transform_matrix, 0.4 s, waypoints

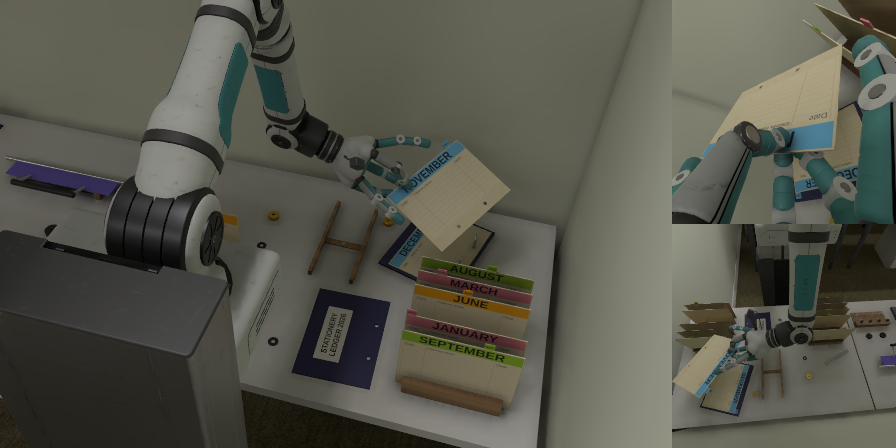R 566 -219 230, 5 -91 -40, 28 40 -87, 0, tips 0 -5 144, 89 -29 145, 6 6 147, -5 6 147, -89 -29 145. Base. Camera -487 -351 1135, 70 18 -69, 27 -96 2
matrix: -0.959 0.279 0.050 0.566 0.069 0.402 -0.913 -0.219 -0.275 -0.872 -0.405 0.230; gripper: 0.000; thumb: 0.000 -0.005 0.144; index: 0.089 -0.029 0.145; middle: 0.006 0.006 0.147; ring: -0.005 0.006 0.147; little: -0.089 -0.029 0.145
base: 0.000 0.000 0.000

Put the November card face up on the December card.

matrix: -0.985 0.026 0.169 0.607 -0.154 0.291 -0.944 -0.216 -0.074 -0.956 -0.283 0.097; gripper: 0.030; thumb: 0.000 0.023 0.121; index: 0.090 -0.029 0.145; middle: -0.013 -0.017 0.124; ring: 0.014 -0.019 0.121; little: -0.090 -0.029 0.145
